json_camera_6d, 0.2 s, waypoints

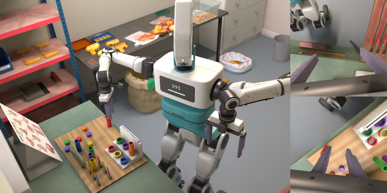R -198 102 1743, 9 80 59, -17 60 -79, 44. L 338 219 1295, 9 80 60, 79 31 -53, 128. Base. Camera 1259, -9 -80 -60
{"right": {"position": [-0.198, 0.102, 1.743], "rotation": [0.982, 0.025, -0.189, -0.166, 0.596, -0.785], "gripper": 0.044}, "left": {"position": [0.338, 0.219, 1.295], "rotation": [0.612, -0.515, 0.600, 0.786, 0.313, -0.533], "gripper": 0.128}, "base": [0.000, 0.000, 0.000]}

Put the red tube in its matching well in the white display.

{"right": {"position": [-0.220, 0.094, 1.789], "rotation": [0.957, 0.100, -0.271, -0.276, 0.595, -0.755], "gripper": 0.044}, "left": {"position": [0.338, 0.219, 1.295], "rotation": [0.612, -0.515, 0.600, 0.786, 0.312, -0.534], "gripper": 0.128}, "base": [0.000, 0.000, 0.000]}
